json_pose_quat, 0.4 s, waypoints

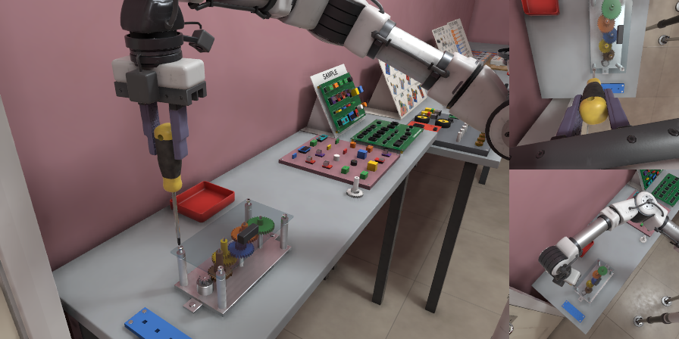R 491 501 1061, 1 -2 -100, -85 -52 1, 31. Base. Camera 12 692 1275, 73 -52 -44, -58 -82 1
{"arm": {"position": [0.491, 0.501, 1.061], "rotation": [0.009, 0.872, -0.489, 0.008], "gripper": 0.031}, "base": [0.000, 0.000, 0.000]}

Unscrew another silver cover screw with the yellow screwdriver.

{"arm": {"position": [0.492, 0.501, 1.062], "rotation": [0.011, 0.537, -0.843, 0.006], "gripper": 0.022}}
